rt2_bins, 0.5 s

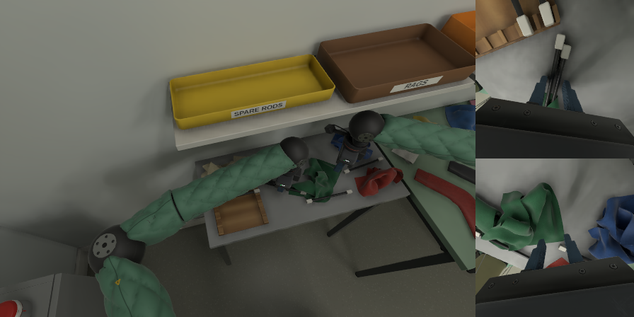R 738 -211 49, 0 0 -100, 77 -64 0, 36. L 721 3 15, 0 0 -100, 86 -51 0, 31. Base. Camera 417 211 748, 52 -9 -85, -21 -98 -3

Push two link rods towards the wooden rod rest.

0 128 128 128 128 128 128 171 129 128 128 128 128 128 200 128 128 128
